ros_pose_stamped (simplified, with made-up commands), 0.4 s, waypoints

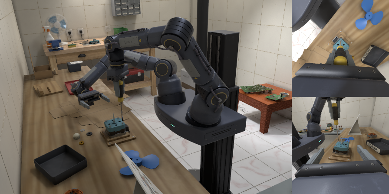R 468 -210 130, -26 96 -7, 97 26 0, 110. L 402 -28 238, 0 0 -100, 78 63 0, 29. Base. Camera 727 977 640, -38 -84 -38, -90 43 -5
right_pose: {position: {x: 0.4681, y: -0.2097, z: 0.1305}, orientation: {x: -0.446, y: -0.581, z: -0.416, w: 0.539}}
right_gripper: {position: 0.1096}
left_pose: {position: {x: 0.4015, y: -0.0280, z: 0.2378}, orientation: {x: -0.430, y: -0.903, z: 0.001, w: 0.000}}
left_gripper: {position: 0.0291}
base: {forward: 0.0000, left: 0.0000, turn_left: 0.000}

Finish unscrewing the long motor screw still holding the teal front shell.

right_pose: {position: {x: 0.4683, y: -0.2082, z: 0.1310}, orientation: {x: -0.446, y: -0.581, z: -0.416, w: 0.539}}
left_pose: {position: {x: 0.4011, y: -0.0258, z: 0.2382}, orientation: {x: -0.430, y: -0.903, z: 0.002, w: 0.000}}
left_gripper: {position: 0.0000}
base: {forward: 0.0000, left: -0.0001, turn_left: 0.000}
